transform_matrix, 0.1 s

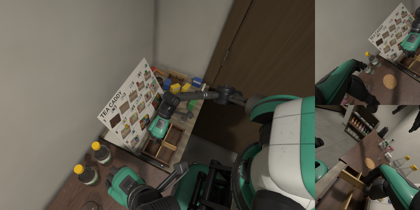R 444 -43 101, 3 7 -100, 2 100 7, 2, tips 14 37 124, 24 54 125, 6 54 126, -10 41 61, -22 40 55. L 429 205 311, 0 0 -100, -96 27 0, 96, tips 15 12 123, 21 -106 124, 4 -106 125, -13 -107 122, -28 -104 102. Base. Camera 346 254 848, 21 -53 -82, -90 -42 4
right matrix: -0.999 0.025 0.029 0.444 0.027 0.997 0.068 -0.043 -0.027 0.069 -0.997 0.101; gripper: 0.002; thumb: 0.014 0.037 0.124; index: 0.024 0.054 0.125; middle: 0.006 0.054 0.126; ring: -0.010 0.041 0.061; little: -0.022 0.040 0.055
left matrix: -0.271 -0.963 0.002 0.429 -0.963 0.271 0.004 0.205 -0.004 0.000 -1.000 0.311; gripper: 0.096; thumb: 0.015 0.012 0.123; index: 0.021 -0.106 0.124; middle: 0.004 -0.106 0.125; ring: -0.013 -0.107 0.122; little: -0.028 -0.104 0.102
base: 0.000 0.000 0.000

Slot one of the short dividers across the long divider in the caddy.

right matrix: -0.999 0.032 0.028 0.445 0.034 0.998 0.059 -0.042 -0.026 0.060 -0.998 0.097; gripper: 0.000; thumb: 0.016 0.042 0.123; index: 0.023 0.051 0.124; middle: 0.006 0.052 0.125; little: -0.021 0.040 0.055
left matrix: -0.271 -0.963 0.002 0.429 -0.963 0.271 0.004 0.205 -0.004 -0.001 -1.000 0.311
